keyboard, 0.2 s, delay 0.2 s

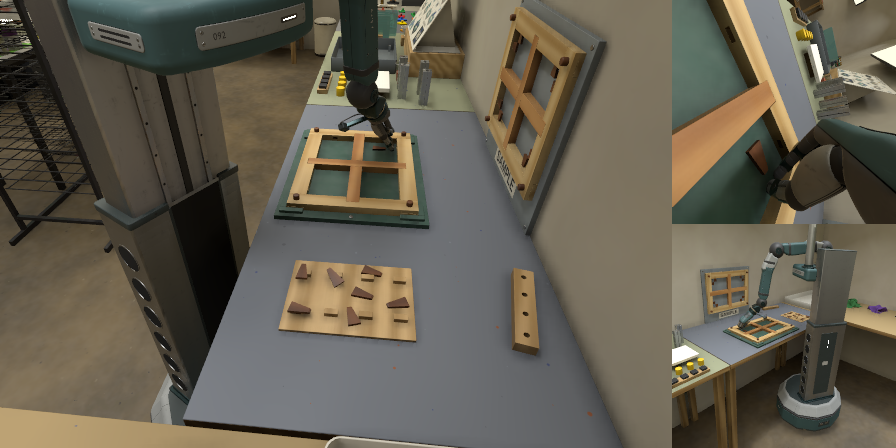R 164 538 1060, 47 88 -6, 12 0 99, 0, tips 16 37 124, 16 55 124, 6 43 69. Base. Camera 1366, 1 62 79, 100 -1 0

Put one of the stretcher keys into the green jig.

> a3 r19 s1 k3 q1 j2 z28 thumb 0 -6 0 index 0 5 0
